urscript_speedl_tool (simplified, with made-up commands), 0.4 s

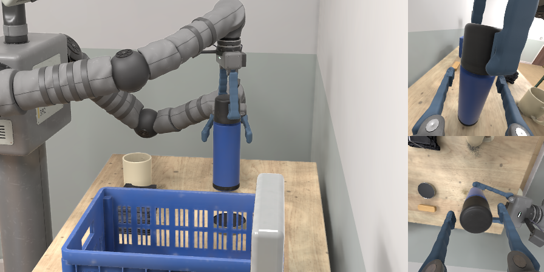R 67 522 1782, 0 100 0, -23 0 97, 108. L 65 601 1777, -8 18 -98, -100 0 9, 107. Camera 1656, 0 32 95, 100 0 0

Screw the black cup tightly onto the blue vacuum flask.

right: speedl(in_tool([-0.003, 0.000, -0.090, 0.00, 0.00, 0.10]), a=5)
right: rq_move(33)
left: speedl(in_tool([-0.003, -0.002, -0.099, 0.09, 0.00, -0.02]), a=5)
left: rq_move(34)
